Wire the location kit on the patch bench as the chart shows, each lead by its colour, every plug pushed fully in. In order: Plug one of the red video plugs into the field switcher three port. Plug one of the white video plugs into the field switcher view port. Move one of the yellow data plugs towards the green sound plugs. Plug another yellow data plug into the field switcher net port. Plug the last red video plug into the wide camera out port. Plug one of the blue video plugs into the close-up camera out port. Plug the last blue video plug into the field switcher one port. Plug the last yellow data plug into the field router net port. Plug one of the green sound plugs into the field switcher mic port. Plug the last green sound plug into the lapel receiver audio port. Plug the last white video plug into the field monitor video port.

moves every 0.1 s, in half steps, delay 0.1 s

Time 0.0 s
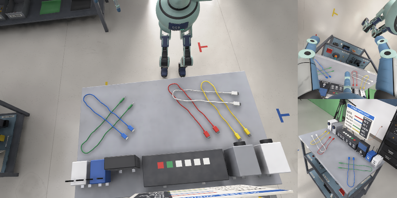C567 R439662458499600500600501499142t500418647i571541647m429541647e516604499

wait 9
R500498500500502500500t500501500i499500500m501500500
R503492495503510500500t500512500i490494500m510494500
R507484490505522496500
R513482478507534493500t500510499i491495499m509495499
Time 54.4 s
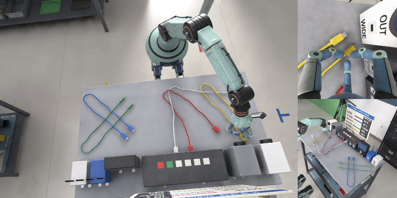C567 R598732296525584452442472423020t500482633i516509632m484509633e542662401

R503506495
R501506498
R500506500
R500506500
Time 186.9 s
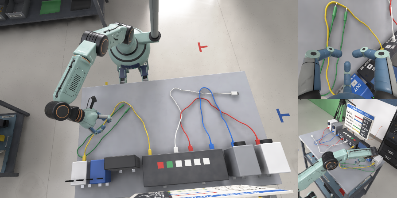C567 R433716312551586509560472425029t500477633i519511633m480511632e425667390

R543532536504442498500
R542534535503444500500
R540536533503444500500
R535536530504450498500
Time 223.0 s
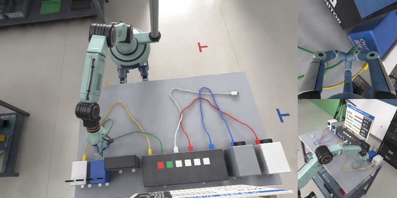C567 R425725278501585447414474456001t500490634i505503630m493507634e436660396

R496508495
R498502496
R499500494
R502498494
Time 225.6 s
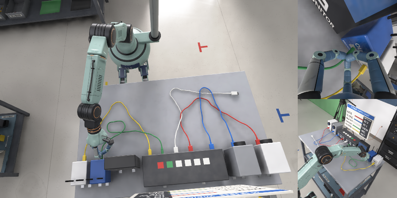C567 R425726273502578438414469459001t500489633i504501629m491506634e436660396

R500502476
hold
hold
R499502484
R499502492
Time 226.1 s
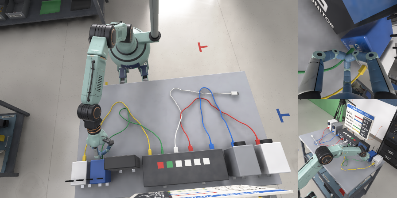C567 R425726273502578438414469459001t500488633i503501629m490505634e436660395

R497502493
hold
R499502492
hold
Rt500512493
R498502496t500508495i497499497m510494492
R498502499t500501498i504503501m503498496
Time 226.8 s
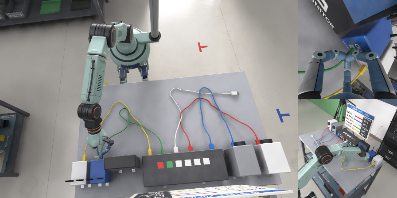C567 R425726273502578437414469459001t500489633i503501629m490506634e436659396

R499502502t500494499i511507503m495503498
R498500506t500496500i509505503m496502499
R499492509t500493500i512507503m492504500
R502486511500498500500i506504501
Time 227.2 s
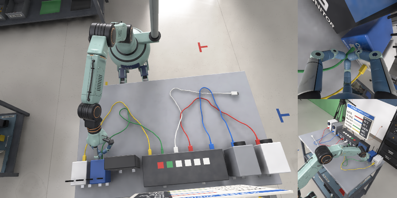C567 R425726274502578437414469459013t500485633i512507632m488507632e436658397

R515480523502490501500m497502500
R530474537503482500500t500498500m498501500
R556472545503476500500i501500500
R579476551503472500500i501500500
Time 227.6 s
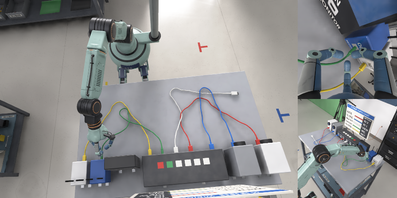C567 R430721280507578438418469451023t500481632i517510632m483510632e438652404

R592480551504472498500
R593484549504472498500t500499500
R596488549504474501500
R597490547504476501500
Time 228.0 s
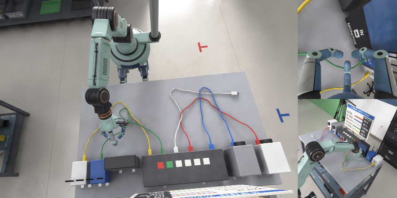C567 R449717291520579442430470435024t500480632i517510632m483510632e442646412

R596494544503476500500
R596494544503474500500t500499500i501501500m499501500
R596496544503476500500
R599496544503476500500i501501500m499501500
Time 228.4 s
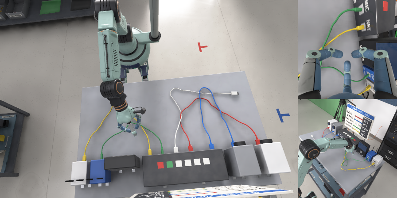C567 R471715301529581448443471423025t500479632i518510633m482510632e445643418

R599498544503476500500
R597500543503478500500
R597502543503478500500
R597502543503476500500t500499500i501500500m499500500
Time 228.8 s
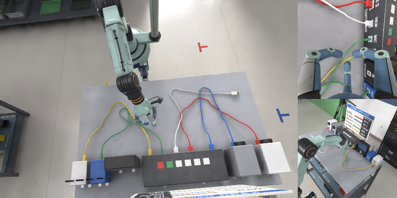C567 R493715311536582455457472414027t500479632i518511633m481511632e448642420

R599502541502476501500
R599504541502478501500
R597506543501478498500
R597506543501478498500
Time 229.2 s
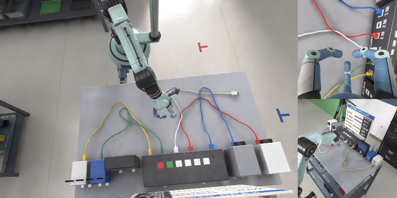C567 R515716320542582462472472408028t500478632i519511633m481511633e452643420

R599508541502478501500
R599510541502476501500
R597510543500476500500
R599510541500476500500
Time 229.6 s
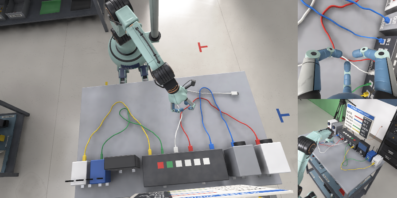C567 R536718330547583471489473404028t500478632i519511633m481511633e459646417

R600512542501476498500
R597514540501478498500
R597514540500478500500
R597516540500476500500
